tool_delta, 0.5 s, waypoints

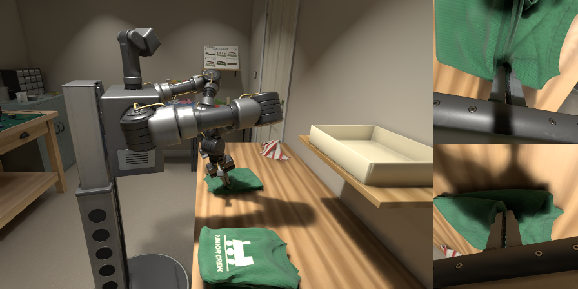R 54 514 932, 29 91 28, -91 35 -22, 4. L 20 513 1075, 39 91 -15, -91 36 -22, 4. Base. Camera 566, 1 34 94, 100 -2 0

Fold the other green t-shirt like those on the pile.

R501537497506499499496 L500536497506499502497 B500500500
